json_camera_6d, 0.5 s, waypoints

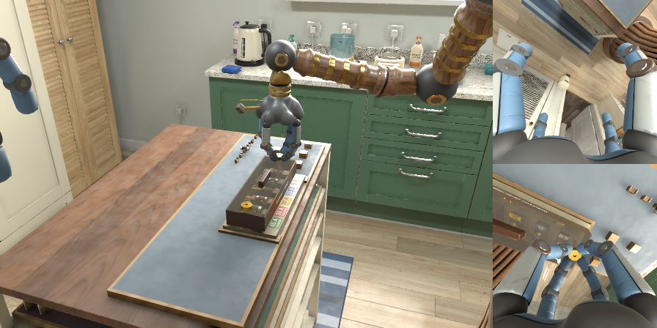R 94 -30 1265, 2 89 46, 65 -36 67, 20, tips 0 -20 178, 20 0 179, 0 20 178, -20 0 179. L -293 -25 387, 2 89 46, 49 -41 77, 195, tips 0 110 179, 110 0 179, 0 -110 179, -110 0 179. Base. Camera 664, -2 -89 -46
{"right": {"position": [0.094, -0.030, 1.265], "rotation": [-0.762, -0.286, 0.581, 0.648, -0.364, 0.669], "gripper": 0.020, "thumb": [0.000, -0.020, 0.178], "index": [0.020, 0.000, 0.179], "middle": [0.000, 0.020, 0.178], "ring": [-0.020, 0.000, 0.179]}, "left": {"position": [-0.293, -0.025, 0.387], "rotation": [-0.874, -0.210, 0.437, 0.485, -0.412, 0.771], "gripper": 0.195, "thumb": [0.000, 0.110, 0.179], "index": [0.110, 0.000, 0.179], "middle": [0.000, -0.110, 0.179], "ring": [-0.110, 0.000, 0.179]}, "base": [0.000, 0.000, 0.000]}

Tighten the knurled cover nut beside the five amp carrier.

{"right": {"position": [0.094, -0.032, 1.264], "rotation": [-0.814, -0.252, 0.523, 0.581, -0.387, 0.716], "gripper": 0.021, "thumb": [0.000, -0.021, 0.178], "index": [0.021, 0.000, 0.179], "middle": [0.000, 0.021, 0.178], "ring": [-0.021, 0.000, 0.179]}, "left": {"position": [-0.293, -0.025, 0.387], "rotation": [-0.874, -0.211, 0.437, 0.485, -0.413, 0.771], "gripper": 0.195, "thumb": [0.000, 0.110, 0.179], "index": [0.110, 0.000, 0.179], "middle": [0.000, -0.110, 0.179], "ring": [-0.110, 0.000, 0.179]}, "base": [0.000, 0.000, 0.000]}
